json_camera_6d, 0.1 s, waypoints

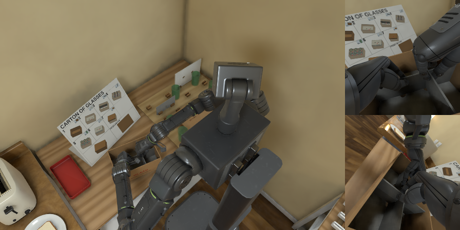R -160 214 1355, -8 57 82, -93 24 -26, 0, tips 14 34 104, 14 44 105, 6 38 52, -9 36 47, -18 35 42. L -220 231 1357, 34 27 90, 59 68 -43, 0, tips 14 -33 104, 15 -43 105, 5 -38 52, -9 -36 47, -18 -35 43. Base. Camera 2173, 0 -59 -81
{"right": {"position": [-0.160, 0.214, 1.355], "rotation": [0.345, 0.786, -0.513, -0.935, 0.238, -0.264], "gripper": 0.000, "thumb": [0.014, 0.034, 0.104], "index": [0.014, 0.044, 0.105], "middle": [0.006, 0.038, 0.052], "ring": [-0.009, 0.036, 0.047], "little": [-0.018, 0.035, 0.042]}, "left": {"position": [-0.220, 0.231, 1.357], "rotation": [0.733, -0.677, -0.070, 0.591, 0.684, -0.429], "gripper": 0.000, "thumb": [0.014, -0.033, 0.104], "index": [0.015, -0.043, 0.105], "middle": [0.005, -0.038, 0.052], "ring": [-0.009, -0.036, 0.047], "little": [-0.018, -0.035, 0.043]}, "base": [0.000, 0.000, 0.000]}

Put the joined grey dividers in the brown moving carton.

{"right": {"position": [-0.161, 0.219, 1.363], "rotation": [0.344, 0.787, -0.512, -0.935, 0.237, -0.265], "gripper": 0.000, "thumb": [0.017, 0.051, 0.097], "index": [0.017, 0.030, 0.098], "middle": [0.005, 0.038, 0.053], "ring": [-0.009, 0.035, 0.047], "little": [-0.018, 0.035, 0.042]}, "left": {"position": [-0.220, 0.231, 1.357], "rotation": [0.733, -0.677, -0.069, 0.591, 0.684, -0.429], "gripper": 0.000, "thumb": [0.017, -0.049, 0.098], "index": [0.017, -0.026, 0.097], "middle": [0.005, -0.038, 0.052], "ring": [-0.009, -0.036, 0.047], "little": [-0.018, -0.034, 0.043]}, "base": [0.001, 0.000, 0.000]}
